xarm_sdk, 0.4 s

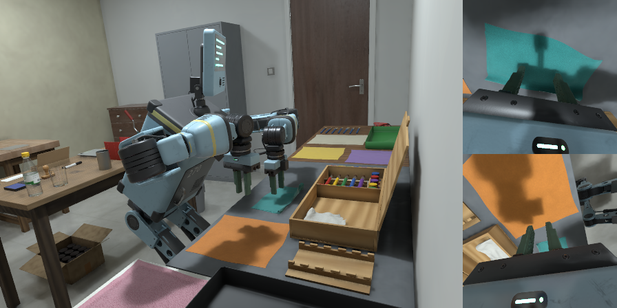R 425 -239 131, -1 0 -100, -97 24 1, 24. L 452 7 46, 1 0 -100, 10 99 0, 58. Base. Camera 844 -1088 495, -45 86 -25, 89 44 -9
right.set_servo_cartesian([425.4, -239.3, 130.7, 179.4, -0.3, -103.6])
right.set_gripper_position(187)
left.set_servo_cartesian([452.2, 6.7, 46.1, 179.9, 0.3, 174.0])
left.set_gripper_position(451)
base.move(0.0, 0.0, 0.0)

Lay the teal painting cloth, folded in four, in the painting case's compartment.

right.set_servo_cartesian([425.3, -239.4, 130.7, 179.4, -0.3, -103.6])
left.set_servo_cartesian([456.6, 7.0, 23.9, 179.9, 0.3, 172.6])
base.move(0.1, 0.1, 0.0)
